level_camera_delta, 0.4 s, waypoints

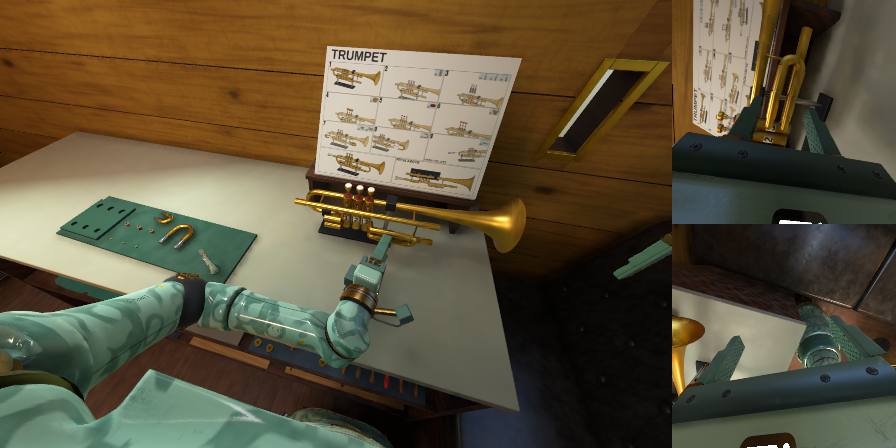R 423 285 110, 0 100 -1, 26 -1 -97, 110. L 107 427 307, 46 2 89, 0 100 -2, 54. Base. Head 15 48. Camera 525, 0 74 67, 100 0 0

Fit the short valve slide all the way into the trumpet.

R500500500500500500500 L391509518480548512492 B500500500 E499500
